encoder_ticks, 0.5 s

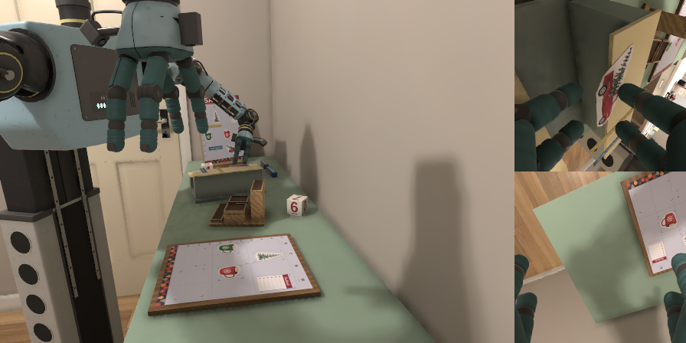R joints -19 125 30 116 123 -82 -51, 400 -281 323, 0 0 -100, 0 100 0, 112, tips 19 -66 131, 19 66 131, -19 66 131, -19 -66 131. L joints 46 103 -91 82 -25 80 -117, 252 475 105, 5 -77 -63, 36 -58 73, 27, tips 18 22 131, 19 -21 131, -19 -22 131, -19 21 131. Torso joints 729. Base. Camera 597 -616 367, -24 94 -26, 97 24 -3
1834,3468,2395,3368,3445,1111,1465,112,19,-66,131,19,66,131,-19,66,131,-19,-66,131,2567,3216,1017,2978,1764,2957,715,27,18,22,131,19,-21,131,-19,-22,131,-19,21,131,729,0,0,2048

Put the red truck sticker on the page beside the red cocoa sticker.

1834,3467,2395,3368,3445,1111,1465,112,19,-66,131,19,66,131,-19,66,131,-19,-66,131,2567,3215,1022,2993,1761,2946,726,10,18,13,131,19,-12,131,-19,-15,131,-19,14,131,729,0,0,2048
